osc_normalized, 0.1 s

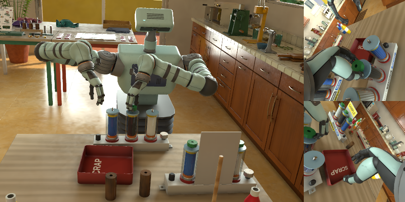R 518 -262 1050, 0 1 -100, 87 50 0, 48, tips 13 9 104, 20 70 105, 5 69 106. L 461 -108 994, 0 0 -100, -85 53 0, 30, tips 13 -17 105, 20 -60 105, 5 -59 105. Base. Camera 1698 -221 1518, -92 14 -37, 13 99 7

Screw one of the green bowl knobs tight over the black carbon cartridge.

[-0.002, -0.001, 0.001, 0.000, 0.000, 0.000, -0.20, 0.000, 0.000, 0.000, 0.000, 0.000, 0.000, 0.000, 0.000, 0.000, 0.018, -0.021, -0.001, 0.000, 0.000, 0.000, 0.17, 0.001, 0.010, 0.001, 0.000, 0.000, 0.000, 0.000, 0.000, 0.000, 0.000, 0.000, 0.000]
